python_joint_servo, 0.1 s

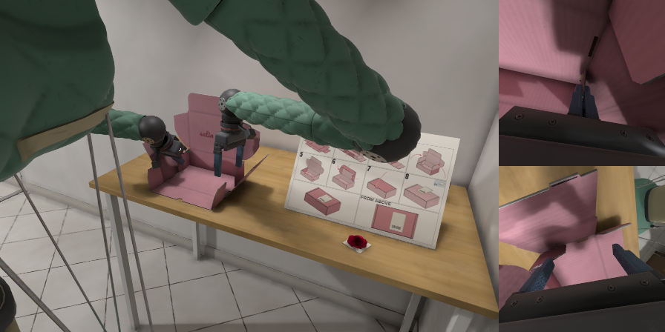R joints 44 37 -76 107 58 -88 -18, 599 -100 92, -12 0 -99, -99 10 12, 110. L joints 30 41 -73 111 2 -69 77, 646 129 45, 63 0 -78, 0 100 0, 2. Torso joints 912. Base. Camera -229 -554 562, 82 38 -44, 43 -90 3
right.servo_j([0.773, 0.653, -1.326, 1.863, 1.009, -1.538, -0.316])
right.gripper.move(0.110)
left.servo_j([0.515, 0.713, -1.276, 1.931, 0.029, -1.201, 1.337])
left.gripper.move(0.002)
torso.move(0.912)
base.move(0.000, 0.000, 0.000)

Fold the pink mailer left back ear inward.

right.servo_j([0.763, 0.649, -1.332, 1.844, 0.998, -1.521, -0.325])
left.servo_j([0.518, 0.710, -1.278, 1.918, 0.049, -1.193, 1.329])
left.gripper.move(0.000)
